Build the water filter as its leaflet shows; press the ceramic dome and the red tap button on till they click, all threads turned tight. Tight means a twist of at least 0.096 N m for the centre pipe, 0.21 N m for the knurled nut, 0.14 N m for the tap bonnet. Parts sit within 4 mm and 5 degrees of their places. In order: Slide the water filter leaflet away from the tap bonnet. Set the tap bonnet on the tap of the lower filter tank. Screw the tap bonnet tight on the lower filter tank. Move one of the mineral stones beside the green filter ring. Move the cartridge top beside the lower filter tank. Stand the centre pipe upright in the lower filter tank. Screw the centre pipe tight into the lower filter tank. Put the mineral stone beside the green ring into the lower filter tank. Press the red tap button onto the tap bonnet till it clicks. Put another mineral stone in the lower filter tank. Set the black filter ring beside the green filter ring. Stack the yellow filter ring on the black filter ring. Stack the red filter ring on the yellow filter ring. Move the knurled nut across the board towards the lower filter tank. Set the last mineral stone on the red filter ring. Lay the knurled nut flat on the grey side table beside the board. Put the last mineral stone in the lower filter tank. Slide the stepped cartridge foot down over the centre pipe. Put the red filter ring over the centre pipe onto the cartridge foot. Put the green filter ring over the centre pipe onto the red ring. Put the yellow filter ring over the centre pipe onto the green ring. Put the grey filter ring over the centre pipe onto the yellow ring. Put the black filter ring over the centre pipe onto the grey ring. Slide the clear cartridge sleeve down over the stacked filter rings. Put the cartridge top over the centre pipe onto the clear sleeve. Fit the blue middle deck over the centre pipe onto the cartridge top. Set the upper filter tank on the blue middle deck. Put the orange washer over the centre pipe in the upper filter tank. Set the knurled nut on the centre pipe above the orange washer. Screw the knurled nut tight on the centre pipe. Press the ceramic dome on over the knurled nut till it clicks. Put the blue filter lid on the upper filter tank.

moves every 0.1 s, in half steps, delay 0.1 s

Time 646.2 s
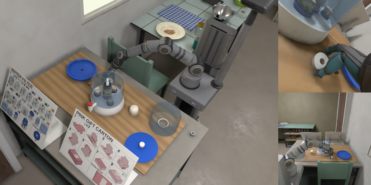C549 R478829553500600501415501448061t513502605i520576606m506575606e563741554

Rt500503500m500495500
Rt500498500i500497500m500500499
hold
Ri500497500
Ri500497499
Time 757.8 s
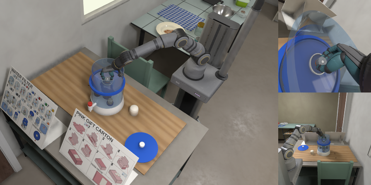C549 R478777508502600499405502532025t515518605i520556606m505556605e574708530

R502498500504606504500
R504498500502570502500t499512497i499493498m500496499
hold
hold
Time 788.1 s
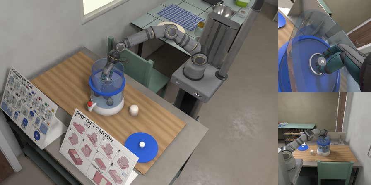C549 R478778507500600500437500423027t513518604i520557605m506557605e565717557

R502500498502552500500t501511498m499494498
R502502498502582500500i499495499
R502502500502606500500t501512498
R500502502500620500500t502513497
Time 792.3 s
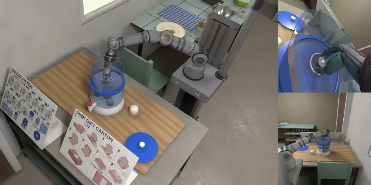C549 R479778507500600500469500405040t512513604i520566606m506566605e559728554

Rt500505500i500494500m500495500
hold
Rt500504500i500495500m500495500
Rt500504500i500494500m500495500
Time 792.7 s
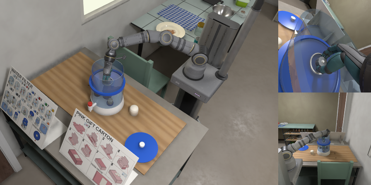C549 R479778507500600500469500405031t513517604i520560606m506561605e559728554

Rt500501500i500494500m500495500
Rt500498500i500499500m500498500
Rt501508499i499497499m499497499
Rt502517496i499493497m499494497
Rt502523494i498490497m499491497
R500500498500504500500m500491497
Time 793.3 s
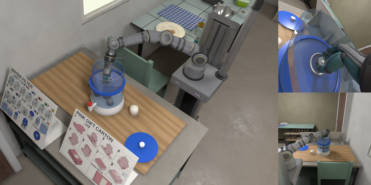C549 R479778507500600500468500405025t513519604i520556605m505557605e559728554

R500498498500522500500t502521494i498489497m500490497
R500500498500546500500
R500500498500574500500i499489497
R500500500500594500500
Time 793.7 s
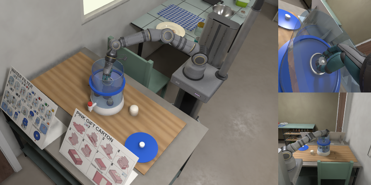C549 R479778507500600500456500410024t512519604i520555605m505557605e561725556

R500502500500608500500
R498502500500612500500t504520495i498492498m500492497
R498500502500602500500t506522493i498491497m500490496
R498498502500584502500t508522493
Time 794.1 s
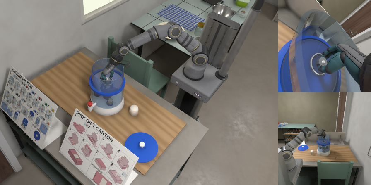C549 R479778507501600501416501447024t508520604i520555605m506557605e568711552

R498498502500554502500
R498498502500530502500t509521494i498490497
hold
hold
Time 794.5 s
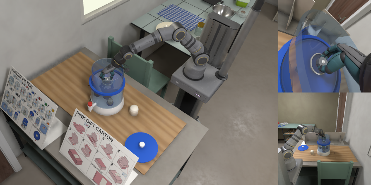C549 R478778507500600500404500474024t509520604i521555605m506557605e573706542

hold
hold
R498500502500522500500t509521494m499489496
R498500502500542500500
R500500502500558500500
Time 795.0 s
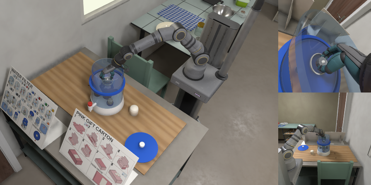C549 R478778507500600500403500475024t510520604i521555605m506557605e573706541

R500498500500558500500
R500498500500544500500t509522493
hold
hold
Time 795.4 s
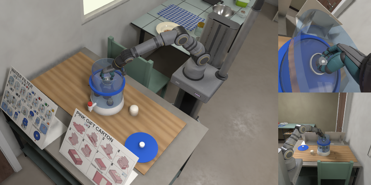C549 R478778507500600500400500504024t510520604i521555605m506557605e575706532

hold
hold
hold
R500500502500522500500t510522494i497489497e499506488
R500500502500542500500
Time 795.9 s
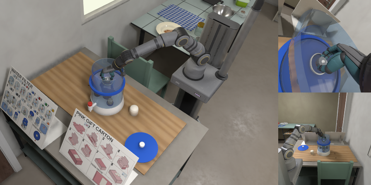C549 R478778507500600500400500508024t510520604i521555605m506557605e576706531

R500500502500556500500
R500500500502558500500
R500500500502544500500t511522493i497488496
hold
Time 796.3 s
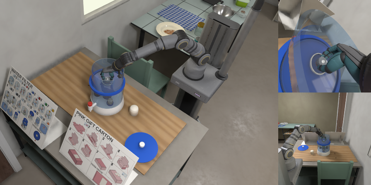C549 R478778507500600499405500531024t511520604i521556605m506557605e575709526

hold
hold
hold
hold
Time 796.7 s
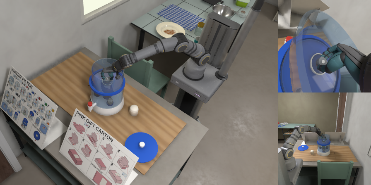C549 R478778507500600500409500541024t511520604i520555605m506557605e575711524

R500500502500520500500
R500500502500536500500
R500500502500550500500
R502500502500552500500
R502500502500540500500
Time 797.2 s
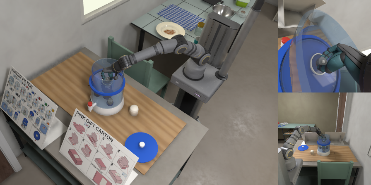C549 R478778507500600500415500552024t511520604i520555605m506557605e574713522

Rt512522493
hold
hold
hold
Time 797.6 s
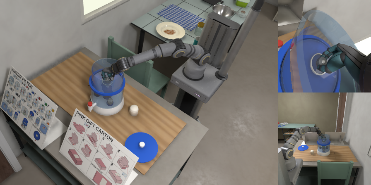C549 R478778507500600500424500565024t511520604i520555605m506558605e572717520

Rt503519493m499488495
Rt501516495i498491497m499490496
R502500502t500512497i498493498m499492497
R500500500t499509498i499494499m500494498
Rt498507498i499496499m500495498
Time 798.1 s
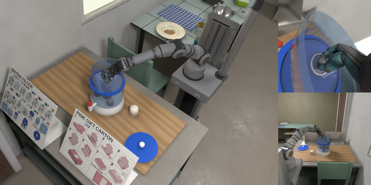C549 R478778507500600500425500566022t518521604i520555605m505558605e572718519

Rt498506499i499497499m500495499
R502500500t498505499m500496499
Rt498504499i499498499
Rt498504499
Ri500499500m500497499
R502498500t497503499
R502488500
R502476500
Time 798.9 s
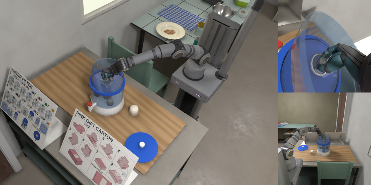C549 R478778507500600500426500567024t516520604i520555605m505558605e572718519

R502460500t497503500
R502450500m500496499
R502458500m500496499
Rt500502500i500498500
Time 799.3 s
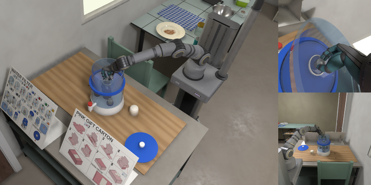C549 R478774507500600500425500567021t513522604i520555605m505556605e572717520

Rt500501500i500499500m500500501
Rt500504500i500496500m500497501
Ri500496500
Rt500504500i500496500m500495500
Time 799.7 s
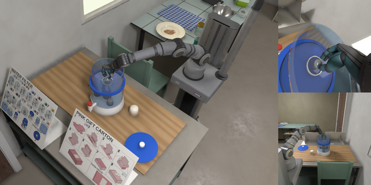C549 R478771507500600500425500566017t513524604i520553605m505554605e572717520

Rt500504500i500496500m500495500
Ri500496500m500495500
Rm500497500
Rt500493500i500510500m500509500
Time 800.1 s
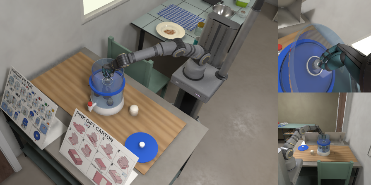C549 R478771507500600500425500566007t513528604i520547605m505548605e572717520

Rt500487500i500516500m500515500
Rt500485500i500517500m500516500
Ri500511500
Rm500505500
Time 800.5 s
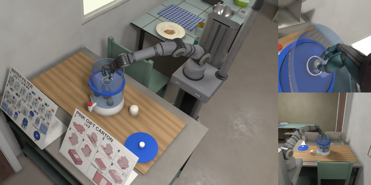C549 R478771507500600500425500566029t513518604i520560605m505561605e572717520

hold
hold
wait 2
R502504502
R502510504
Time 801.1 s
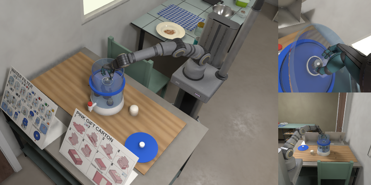C549 R478771507500600500425500566040t513513604i520566605m505565606e572717520

R502514504
R502516504
R502518502
R502522502
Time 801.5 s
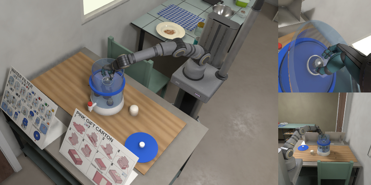C549 R478773507500600500425500566040t513513604i520566605m505565606e573716520

R500526500
R500526500
R500520500
hold
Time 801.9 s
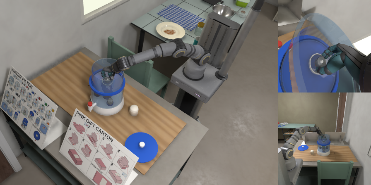C549 R479777507500600500425500566040t513513604i520566605m505565606e572717520

hold
hold
hold
R502480500t500495500i500505500m500506500
R504456500500498502500t500489500i500511500m500511500
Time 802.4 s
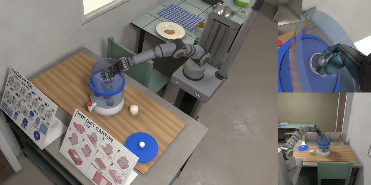C549 R479778507500600500425500566040t513513604i520566605m505565606e572717519

R513424494500496502500t500487500i500514500m500513500
R523402491500494500500t500490500
R535382486500492500500
R544376481500488500500i500501500
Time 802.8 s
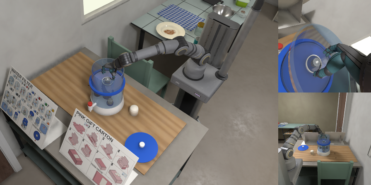C549 R480769507499600500424500565065t512501604i520579606m505578606e575713520

R567390472500482500500
R592418463500476500500
R615450452500472500500m500501500
R627478447500468498500
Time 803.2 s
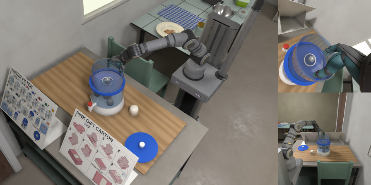C549 R491750502499600500418499557069t512498604i520580605m505580606e584703522

R631504446500468498500
R625530449502468498500
R602566460502474500500
R573600469502480498500
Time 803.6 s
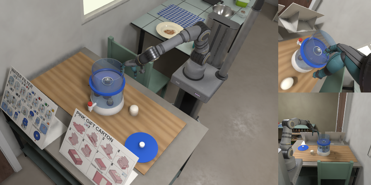C549 R511751493499600500409499542069t512498604i520580605m505580606e599692527

R548626480500486498500
R533638486
R525644491500494500500
R521646491500494500500
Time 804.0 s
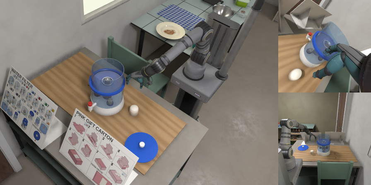C549 R519770490499600500406499535069t512498604i520580605m505580606e602691527

R517646492
R515644494
R514632496500496498500e473546443
R512616497e476546447
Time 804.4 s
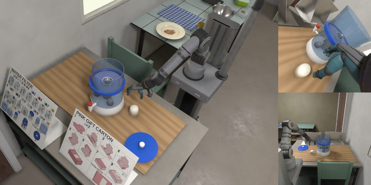C549 R522793489499600501406499533069t512498604i520580605m505580606e599696518

R508592499e481540458
R506568499498498500500
R504542500
hold
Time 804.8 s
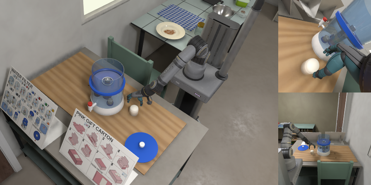C549 R523807488500600500405500532069t512498604i520580605m505580606e596703511

hold
hold
hold
R498518500
R498536500
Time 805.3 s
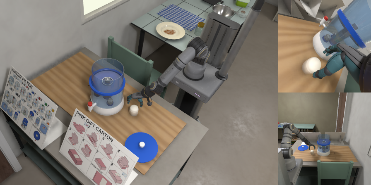C549 R524809488500600500405500531069t512498604i520580605m505580606e596704509

R498556500
R498564500
R498562500
R500554498
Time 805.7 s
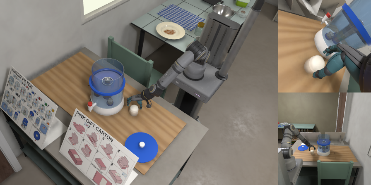C549 R523816488500600500405500532069t512498604i520580605m505580606e594709505

R500536500
hold
hold
hold
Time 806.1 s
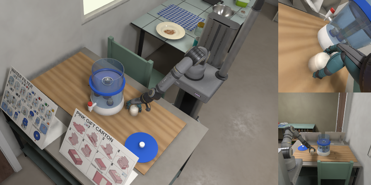C549 R523822488500600500405500531069t512498604i520580605m505580606e594714501

hold
Rt500504500i500498500m500498500
Rt500506500i500496500m500496500
Rt500506500i500496500m500496500
Rt500506500i500496500m500495500
Rt500506500i500496500m500495500
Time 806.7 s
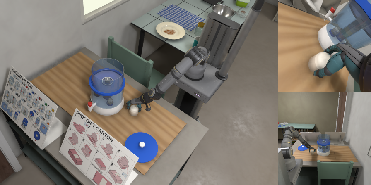C549 R523823488500600500405500531061t513503604i520577605m505577606e594714501

Rt500502500i500496500m500495500
Rt500499500i500496500m500495500
Rt500501500i499500500m500499500
Rt500510500i500498500m500497499
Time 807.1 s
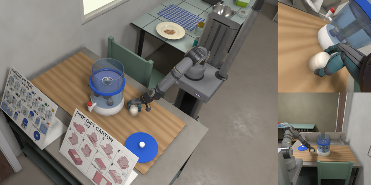C549 R523823488500600500405500531055t513505604i520573605m505572606e594714501

Rt501518499i500495500m500495499
Rt501522498i499491500m500491499
Rt501520498
Rt501520497i499489499m500489498
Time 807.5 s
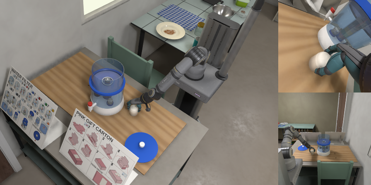C549 R523823488500600500405500531051t513509605i520573606m505573605e594714501

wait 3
R500480500
R498456500
R496424502
R494398503
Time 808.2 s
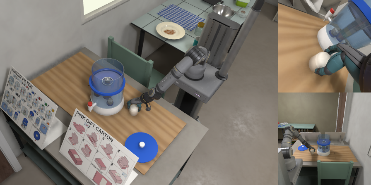C549 R523821488500600500405500531051t513508605i520572605m505572605e594712502

R491376505
R489364505
R487356508
R487356508500498498500
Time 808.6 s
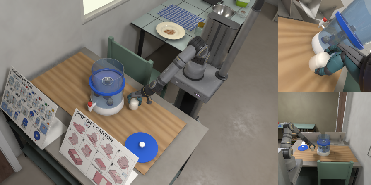C549 R522803488499600500405500531051t513508605i520572605m505572605e596702512

R485354508
R483354506500496498500
R481354508
R479356509
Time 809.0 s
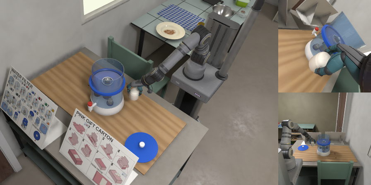C549 R520781489500600500405500531051t513508605i520572605m505572605e600693523

R475356511500498500500
R467358514500496500500
R456364519500494500500
R439378525500492500500
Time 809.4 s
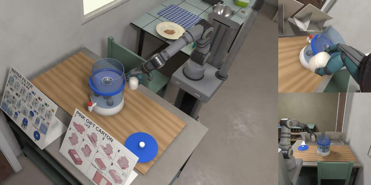C549 R516759491500600500404500529051t513508605i520572605m505572605e603690530

R414410536500490500500
R391448545500488500500
R377488551500486500500
R377522553500486500500
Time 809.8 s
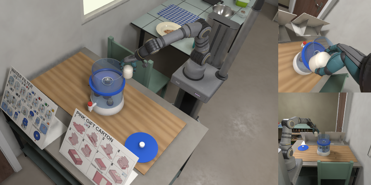C549 R505743496500600500403501525051t513508605i520572605m505572605e599691531

R391558547500488500500
R406586541500490500500
R425600533500492500500
R441598525
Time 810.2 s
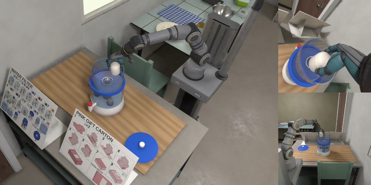C549 R488749504501600500402501518051t513508605i520572605m505572605e587698529

R460582517498494502500
R473562511
R487538506
R494520503
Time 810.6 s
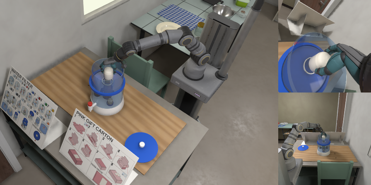C549 R480762507501600500401501515051t513508605i520572605m505572605e580703529

hold
hold
hold
hold
